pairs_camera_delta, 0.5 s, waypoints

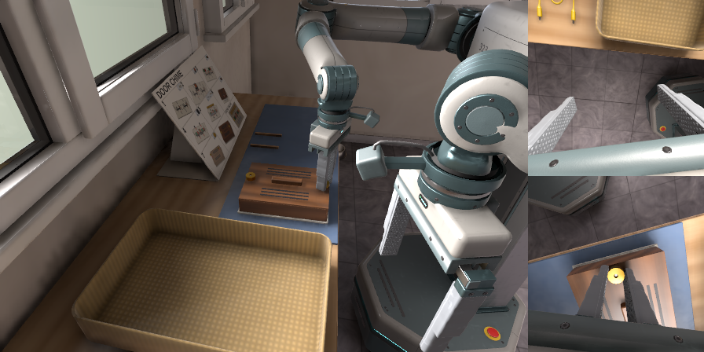R 153 15 851, 0 80 60, -56 50 -67, 25. L 187 146 432, 1 80 60, -6 -60 80, 128. Base. Camera 1351, 0 -80 -60

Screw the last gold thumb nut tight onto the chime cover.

R: position x=+0 y=+0 z=+0 rotation rx=+0.4 ry=+57.9 rz=+43.4 grip=-25 | L: position x=+0 y=+0 z=+0 | base forward=+0 left=+0 turn_left=+0.0
